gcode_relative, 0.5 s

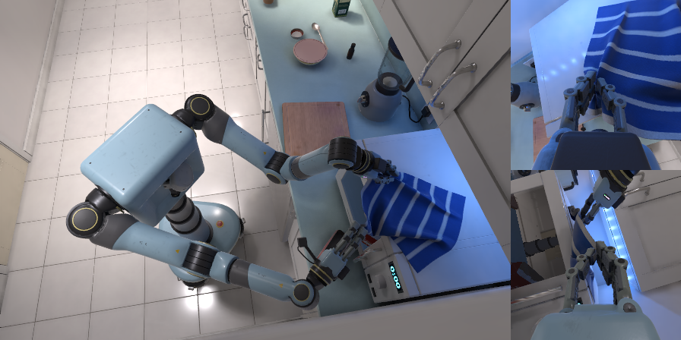R 672 182 336, 11 98 17, 17 -19 97, 2. L 674 379 331, 62 46 -64, 34 -89 -32, 3. Camera 592 -163 1147, -28 36 -89, 81 59 -2

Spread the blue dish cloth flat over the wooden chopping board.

T1 G91 G1 X-0.1 Y0.1 Z0.0 A0.0 B0.0 C0.0 S1.4
T2 G91 G1 X-1.1 Y-0.3 Z2.7 A0.0 B0.0 C0.0 S5.6
